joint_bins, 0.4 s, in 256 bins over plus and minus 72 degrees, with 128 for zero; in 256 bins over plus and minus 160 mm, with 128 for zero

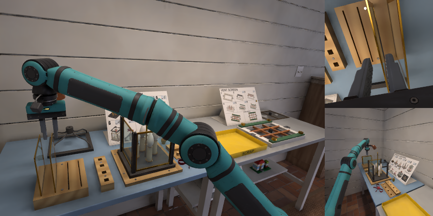R joints -40 39 36 0 105 55, 778 600 223, 0 -1 -100, 26 97 -1, 22. Base. Camera 78 728 555, 69 -65 -31, -67 -74 7

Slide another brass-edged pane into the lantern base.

128 128 128 128 128 128 51 128 128 128
